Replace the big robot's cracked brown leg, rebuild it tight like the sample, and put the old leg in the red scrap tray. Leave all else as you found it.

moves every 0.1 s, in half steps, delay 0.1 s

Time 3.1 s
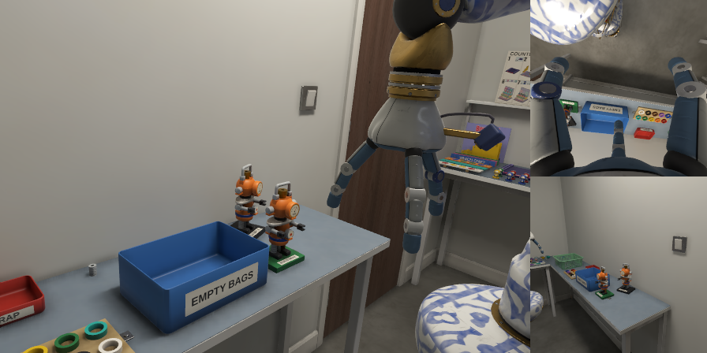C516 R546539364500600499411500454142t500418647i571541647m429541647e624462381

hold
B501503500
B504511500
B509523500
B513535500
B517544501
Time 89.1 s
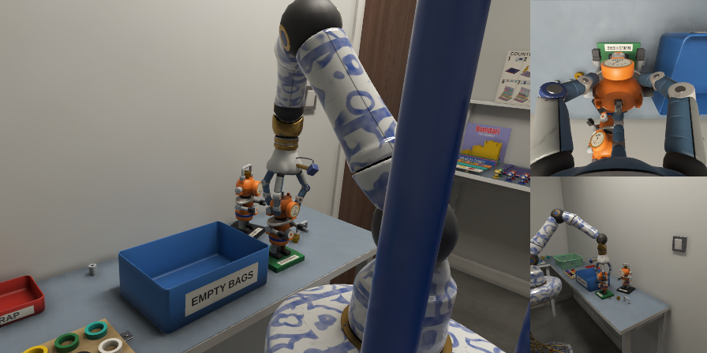C516 R515582481500600500403500474061t500461646i533519646m466519646e518481409

Rt500499501i501501501m504498501
Rt500499500m504498500
Rm504497500
Ri501500500m505497500
Rt500503499i497498499m503498499
Rt500507499i492495498m507496498
Rt500510498i488493497m511494496
Rt500510498
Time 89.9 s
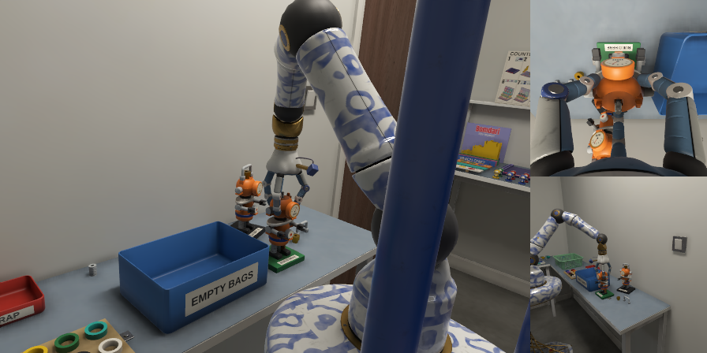C516 R515582481500600500403500474055t500463646i532519646m472516647e518481409

Ri489494497m511493496
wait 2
R500492500t500512497i485491495m516491494
R500484500t500513496i484491494
R500468500m517491493
R500458500i484491495
R502460499
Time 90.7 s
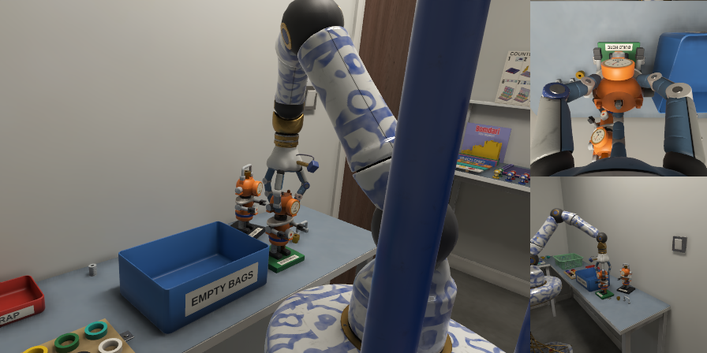C516 R515579481500600500403500474054t500464646i532518646m472516646e519480408

R502472499
R500484500
hold
hold
hold
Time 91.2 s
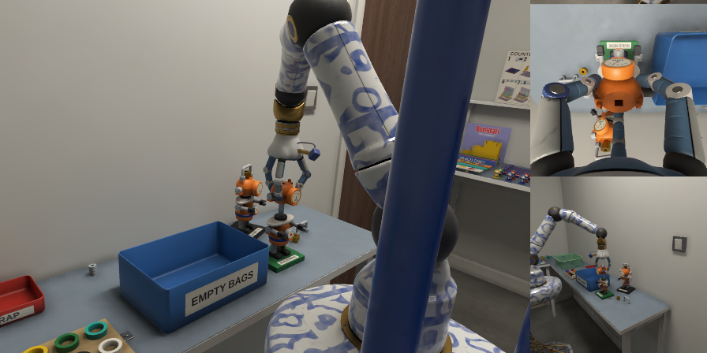C516 R515572481500600500403500474054t500464646i532518646m472516646e520478406

R500490500
R500478500i483492495
R500462500
R503452500
R511454504e507494492
R522466511
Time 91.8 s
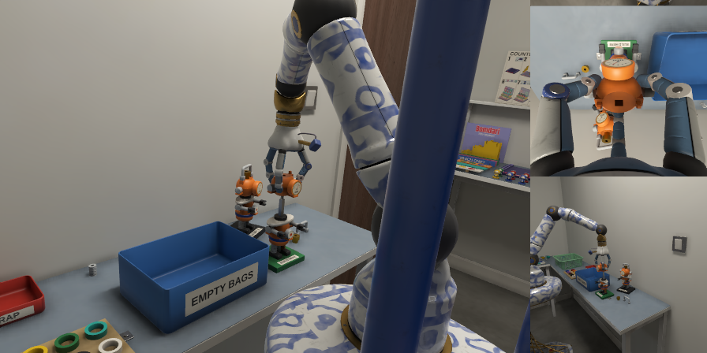C516 R515566481500600500403500474054t500464646i532519646m472516646e522476404

R538484521
R554502529
R569526534
R577544538
R579558541
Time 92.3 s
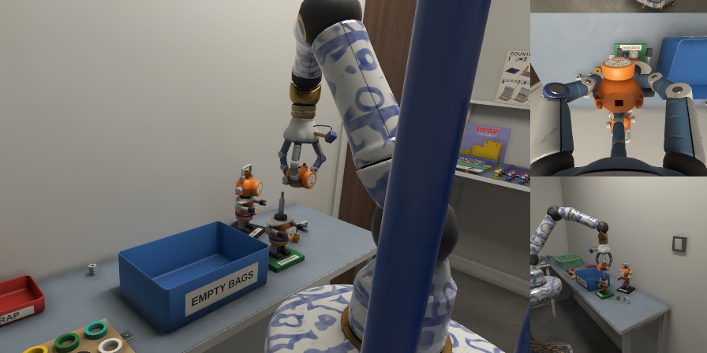C516 R527564487499600500403499474054t500464646i532519646m472516646e525478409

R579564541e508536561
R577568541
R575570542
R575570542502500499500
R575570542
